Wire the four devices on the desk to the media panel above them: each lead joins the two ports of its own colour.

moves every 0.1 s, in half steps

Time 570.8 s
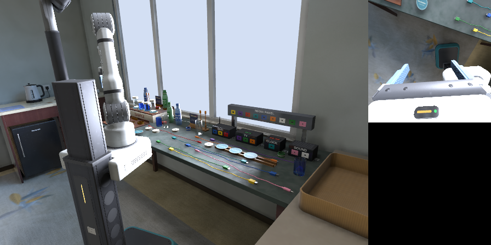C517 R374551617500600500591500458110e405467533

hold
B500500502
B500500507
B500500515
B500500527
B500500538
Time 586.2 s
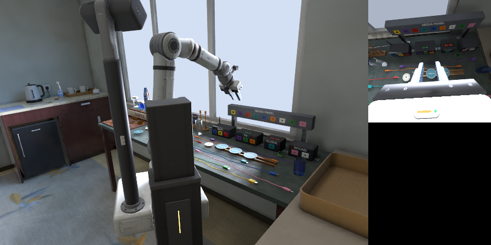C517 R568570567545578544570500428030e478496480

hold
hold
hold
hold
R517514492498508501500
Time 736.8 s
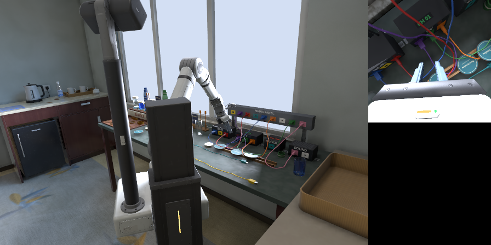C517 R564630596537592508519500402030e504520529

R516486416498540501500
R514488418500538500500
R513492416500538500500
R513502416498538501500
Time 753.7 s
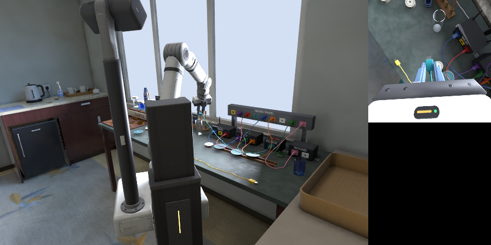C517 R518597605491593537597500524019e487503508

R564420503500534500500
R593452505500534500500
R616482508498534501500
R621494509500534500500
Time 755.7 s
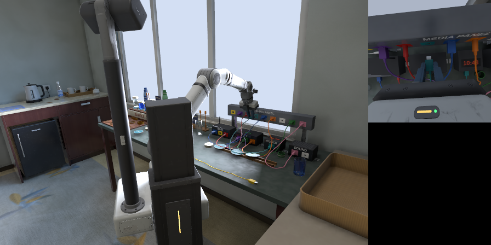C517 R602613609527593526569500428019e524534529

hold
hold
hold
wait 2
R509498508
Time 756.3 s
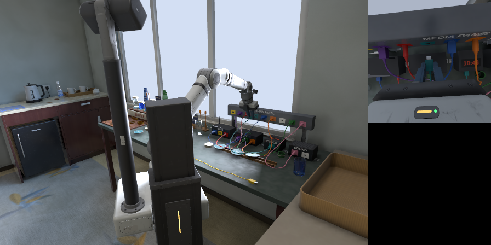C517 R602613609527593526570500428019e524534529

R516500518
R522502521500502500500
R520502520
R516498518
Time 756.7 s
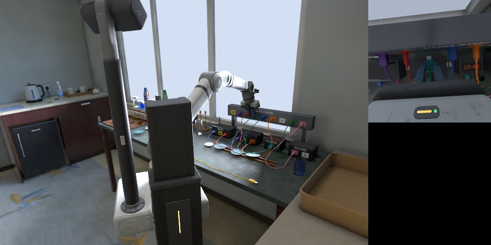C517 R606613613527593526569500428019e527539532

R515498516
R514500514
R514500512
R514502512
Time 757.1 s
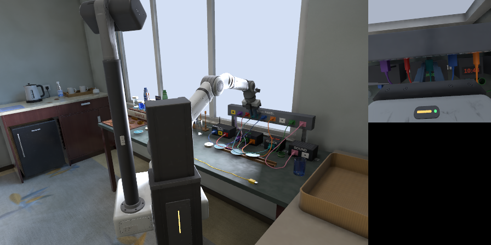C517 R608613615526593526569500428019e529544534

R517502515502500496500
R520504520
R522504521
R520504520505500496500
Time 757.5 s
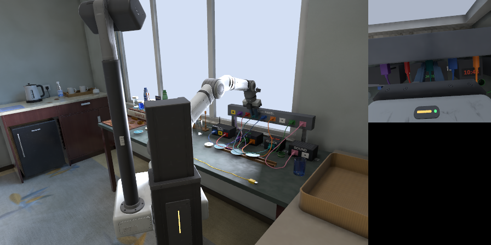C517 R610613616526593525569500428019e531548536

hold
hold
R508502507
R500500500505500496510
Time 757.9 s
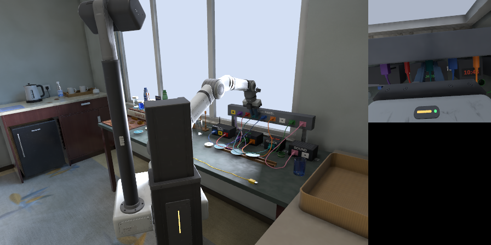C517 R610613616527593525569500428019e530547535

R498500497505500496509
hold
hold
R499494498
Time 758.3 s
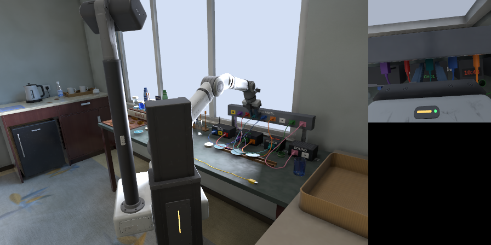C517 R609613616528592527569500428028e529544534

R493474491500502500500
R485452474500506500500
R477452442500518500500
R472472410500532500500
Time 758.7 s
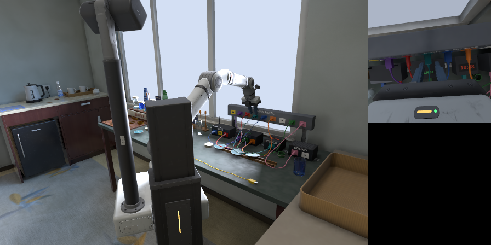C517 R607606611530592525565500424028e526536530

R470498391498538501500
R469518387498540501500
R468532385498540501500
R468534385500540500500
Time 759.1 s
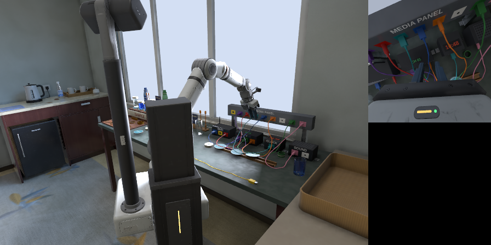C517 R600608588535592516542500409028e517520518

R468532385500538500500
R468534385498538501500
R468534385498540501500
R466532386498540501500
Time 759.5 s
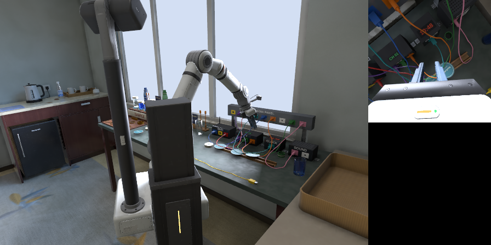C517 R593615565538592506516500401028e512512509

R468532385498540501500
R468534385498540501500
R469534387498540501500
R466532386498540501500
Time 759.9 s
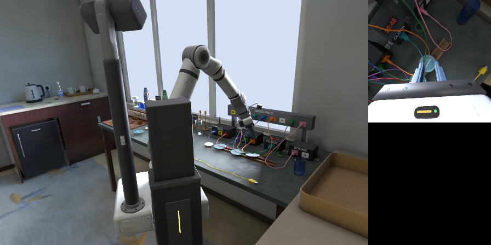C517 R587622542538592495488500401028e508508501

R468532385500540500500
R468532385500538500500
R468534385498538501500
R466534386500540503500
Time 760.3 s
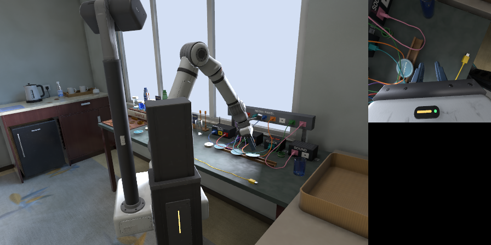C517 R580628519535592486462500408028e506505495

R466534386500540500500
R469532390500540500500
R471530398500536500500
R475530410498532501500
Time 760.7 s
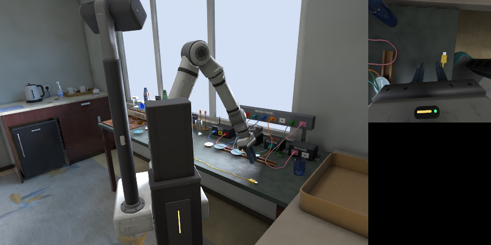C517 R573635497530593477438500421028e508504489

R481532431498524501500
R486532453498518501500
R493522475500510500500
hold
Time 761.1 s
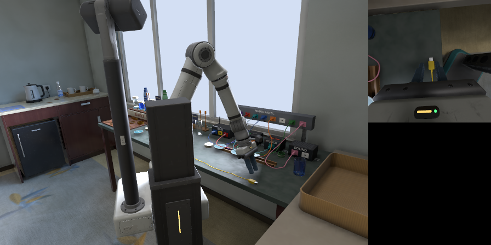C517 R570641486526593473428500430028e512505487

hold
hold
hold
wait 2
R497520502500502500500
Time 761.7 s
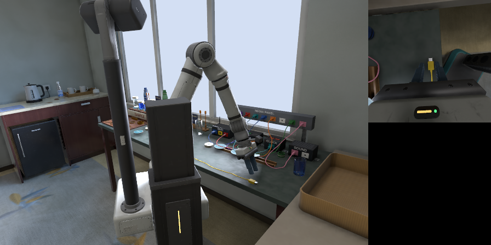C517 R570641486526593473428500430028e512505487

R492540503
R492550503500502500500
R494546502500502500500
R497538502
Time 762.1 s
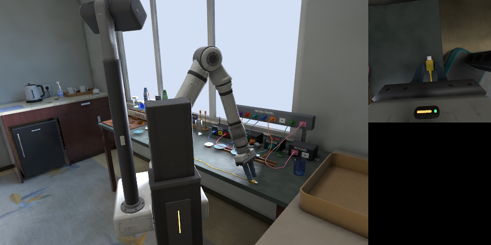C517 R568651486526593473427500432028e519510490

R500530503
R500514500
hold
R500500500
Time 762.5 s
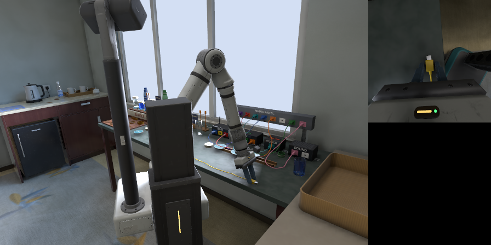C517 R568654486526593473427500432028e522512491

R500500500500500500481
hold
hold
hold
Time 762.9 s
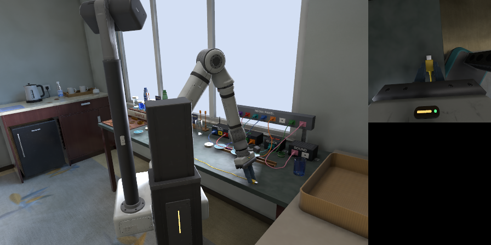C517 R568654486526593473427500432019e523512491

hold
hold
R500472503500496500500
R501440507500492500500
R498410517500484500500
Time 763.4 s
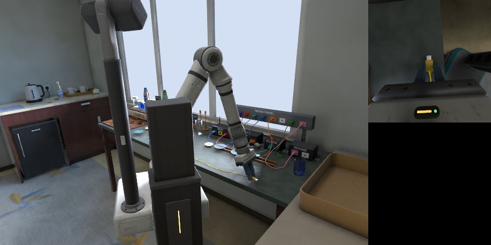C517 R569648487526593473429500430019e517509490

R496396524500478500500
R495388529500474500500
R495386529500474500500
R496388534498474501500
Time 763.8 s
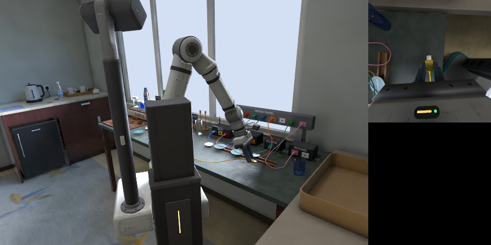C517 R568626492531593478441500419019e496499483

R495394542498472501500
R488424568500472500500
R483460595500470500500
R482488613500472500500
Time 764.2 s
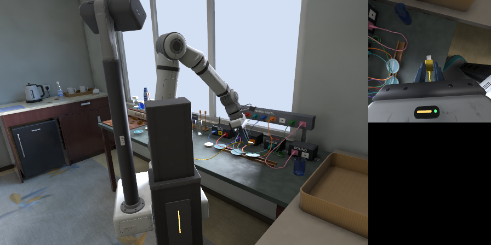C517 R566610505534593484458500409019e484496479

R482498619500472500500
R479502619501472502500
R480502620501472502500
R480502620501472502500
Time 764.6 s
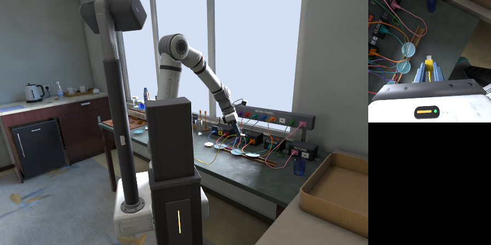C517 R562610529536593491477499403019e486497486

R480502620500472500500
R480502620500474500500
R480502620502474499500
R480502620503472500500
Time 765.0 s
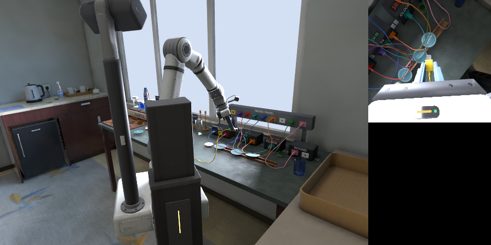C517 R558610554538593497495499400019e490500497

R480502620503472500500
R480502620501472502500
R480502620500472500500
R479500619500472500500
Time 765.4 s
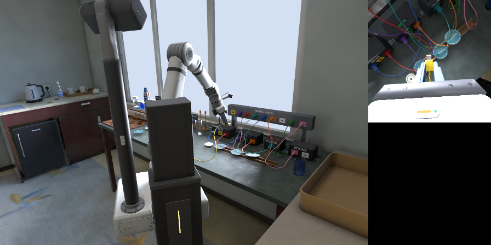C517 R554610578537593505515499401019e492505509

R479500619502472499500
R480500617502474499500
R480502617501474502500
R480508617501472502500
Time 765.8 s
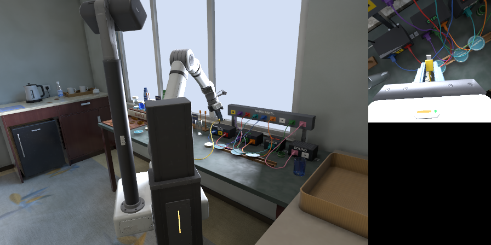C517 R550610602535593512533499405019e494512522

R481520612500470500500
R485552591502472499500
R489584567503472500500
R493606546503472500500
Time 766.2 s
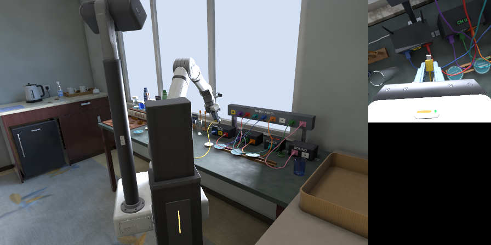C517 R547620621532593518551500414019e496522535

R493608539500474500500
R493602533500476500500
R495590529500480500500
R498572520502484499500
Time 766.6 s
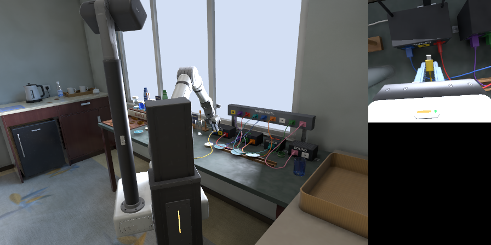C517 R546640628529593523565499424019e500533544

R497554512502488499500
R498530504500492500500
R500512500
hold
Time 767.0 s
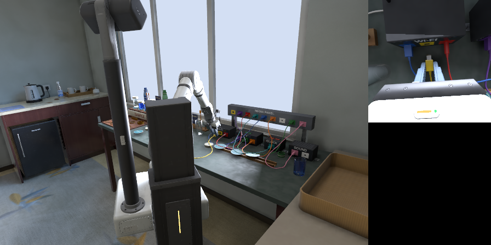C517 R546648630527593525569499428019e501537547

hold
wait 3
R507498509
R515498519
R520500522
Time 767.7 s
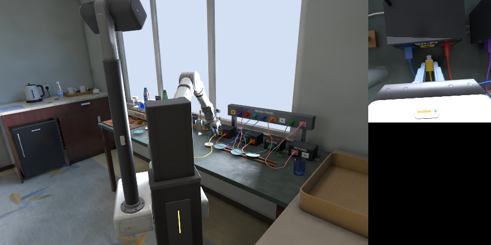C517 R547648632527593525569499428019e502539548

R519500521
R518498516
R516500513
R516498513
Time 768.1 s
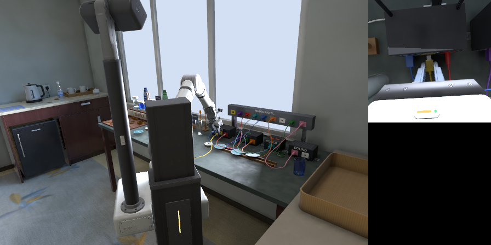C517 R551648635527593525569499428019e503542550

R514498514
R517500515502500499500
R517500515503500498500
R518500516
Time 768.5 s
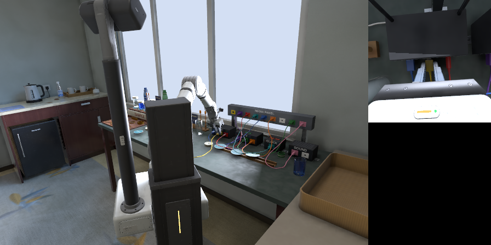C517 R552648637526593525569500428019e505545551

R522500518505502496500
hold
hold
R508500507
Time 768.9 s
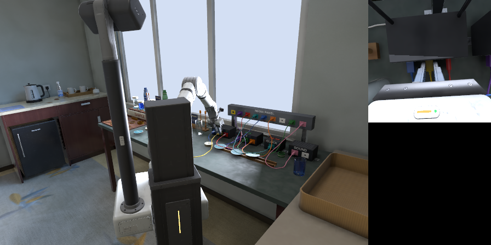C517 R553648638527593525569500428019e505546551

R500500500505500496510
R498500497
hold
R499498498
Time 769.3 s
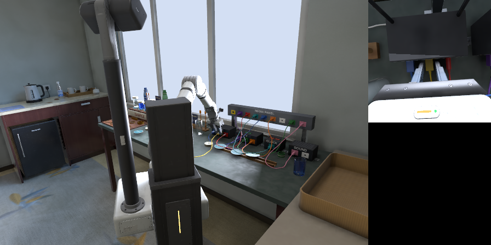C517 R553648638528592527569500428029e504544550

R499494498
R492474493
R483454488498496501500
R467444478495484504500
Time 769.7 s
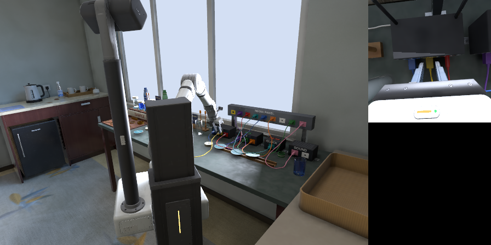C517 R551643637528592527570500428029e503540548

R451450470492472506500
R433466464491466507500
R422486459489466509500
R416498454488464507500
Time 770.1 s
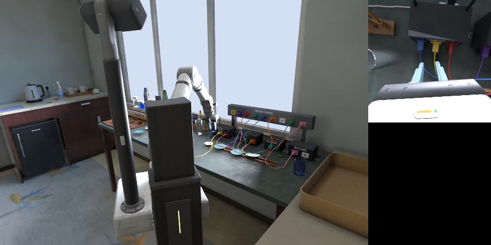C517 R539636630518595526583500445029e498530542

R414500453491464505500
R412498453497462502500
R412500453501462502500
R412500453503462500500
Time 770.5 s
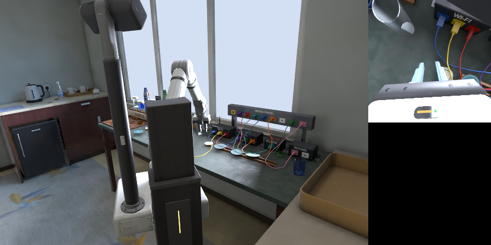C517 R521636620509596527595500469029e492522536

R410500451504462499500
R410500451504462499500
R410500451504462499500
R413500451506464501500
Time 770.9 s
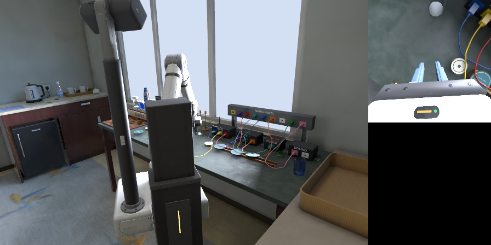C517 R503637611502595531600499495029e485515529

R412500453507464502500
R417498456510464503500
R424498458514466504500
R436500464517472505500
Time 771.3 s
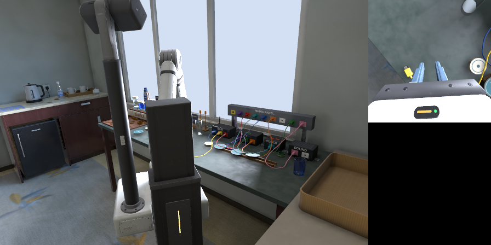C517 R485636602492592537598500519029e479510523

R445500469517476505500
R451500473515478503500
R451506473514476504500
R452514474512478506500
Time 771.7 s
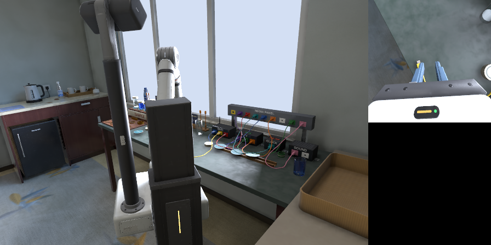C517 R475637596483588545594500535029e477507519

R461522480509480505500
R469524484507484502500
R483516491
hold
